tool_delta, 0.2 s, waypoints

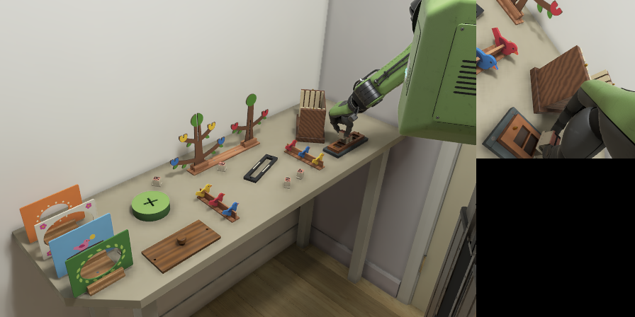R 358 749 1349, 25 94 22, -68 2 73, 7, tips 15 31 124, 16 61 125, 6 45 63, -10 43 56. Base. Camera 818, 1 54 84, 100 -2 0

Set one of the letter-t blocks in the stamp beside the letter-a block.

R503501507500500500493t501514496i502487496m500500500r500499500
